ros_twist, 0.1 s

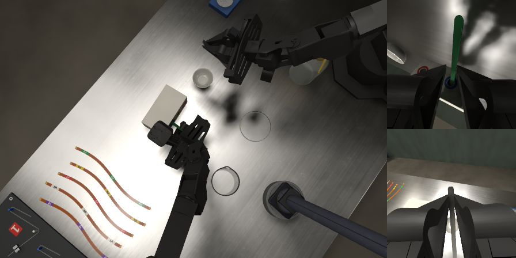R 386 -119 213, 79 32 -53, 37 -93 0, 6. L 338 42 23, 58 -27 -76, -7 92 -38, 17. Camera 195 135 886, 13 -13 -98, -74 -68 0

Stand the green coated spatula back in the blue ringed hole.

right_twist: {linear: {x: 0.000, y: 0.000, z: 0.000}, angular: {x: 0.00, y: 0.00, z: 0.00}}
right_gripper: {position: 0.000}
left_twist: {linear: {x: 0.000, y: 0.000, z: 0.000}, angular: {x: 0.00, y: 0.00, z: 0.00}}
left_gripper: {position: 0.000}
